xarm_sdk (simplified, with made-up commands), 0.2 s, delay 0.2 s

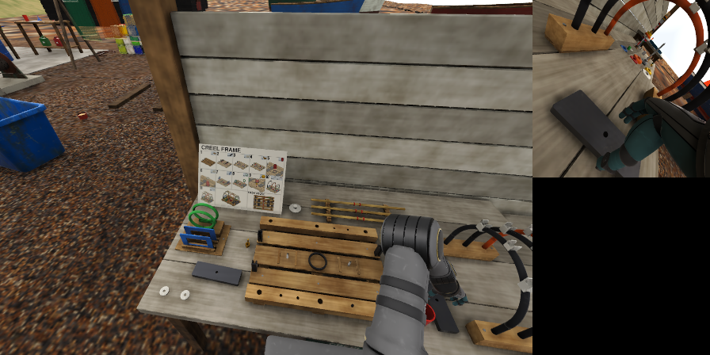R 384 -365 43, 0 0 -100, 0 -100 0, 67, tips 13 -1 104, 18 79 106, 3 79 105. Base. Camera 24 169 812, 75 10 -65, 13 -99 0
arm.set_servo_cartesian([383.6, -364.9, 43.4, -179.9, 0.0, 0.2])
arm.set_gripper_position(708)
arm.move_thumb(12.8, -0.6, 104.4)
arm.move_index(17.7, 79.1, 105.6)
arm.move_middle(3.5, 79.2, 105.2)
base.move(0.0, 0.0, 0.0)

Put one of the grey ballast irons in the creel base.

arm.set_servo_cartesian([390.0, -365.6, 20.7, -179.9, 0.0, 0.2])
arm.set_gripper_position(678)
arm.move_thumb(12.7, 2.5, 104.4)
arm.move_index(17.7, 77.1, 105.6)
arm.move_middle(3.5, 76.2, 105.2)
